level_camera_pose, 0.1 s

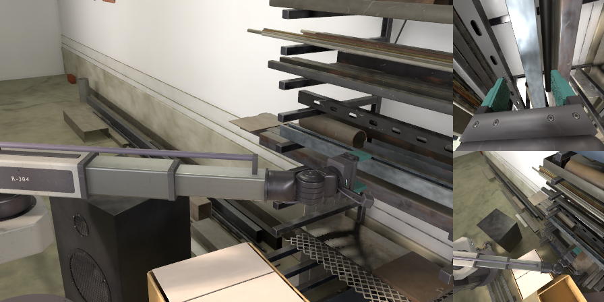R 348 467 1032, 82 1 58, -1 100 -1, 75. Camera 1256, 0 37 93, 100 -1 0
R587617508582501558499600499075

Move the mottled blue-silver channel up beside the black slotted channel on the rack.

R587620508582500558500600500075
